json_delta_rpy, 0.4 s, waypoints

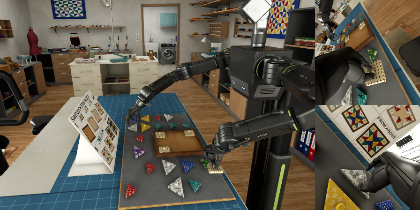R 662 -210 46, 1 0 -100, 99 17 1, 24, tips 13 14 105, 13 65 106, 6 37 62, -8 34 56, -18 33 50. L 340 304 75, -1 1 -100, -18 98 1, 3, tips 13 -28 104, 14 -50 105, 5 -37 55, -8 -33 50, -18 -33 45. Base. Camera 636 1031 597, -9 -94 -33, -99 10 -2

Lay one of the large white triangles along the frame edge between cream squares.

{"right": {"position": {"x": 0.4, "y": -0.2, "z": -0.4}, "grip": 0.31, "thumb": {"thumb_x": 0.4, "thumb_y": 0.7, "thumb_z": -0.1}, "index": {"index_x": 0.0, "index_y": 0.2, "index_z": 0.0}, "middle": {"middle_x": 0.0, "middle_y": 0.0, "middle_z": 0.1}, "ring": {"ring_x": -0.1, "ring_y": 0.0, "ring_z": 0.2}, "little": {"little_x": 0.2, "little_y": 0.0, "little_z": -0.1}}, "left": {"position": {"x": 4.7, "y": -119.2, "z": 5.6}, "rotation": {"roll": -0.5, "pitch": -0.4, "yaw": -0.7}, "grip": 0.00, "thumb": {"thumb_x": 0.7, "thumb_y": -8.5, "thumb_z": -2.6}, "index": {"index_x": 1.0, "index_y": 8.3, "index_z": -2.8}, "middle": {"middle_x": -0.1, "middle_y": 0.0, "middle_z": -0.2}, "ring": {"ring_x": 0.0, "ring_y": -1.4, "ring_z": -1.3}, "little": {"little_x": 0.1, "little_y": -0.5, "little_z": -0.5}}, "base": {"forward": 0.0, "left": -0.2, "turn_left": 0.0}}
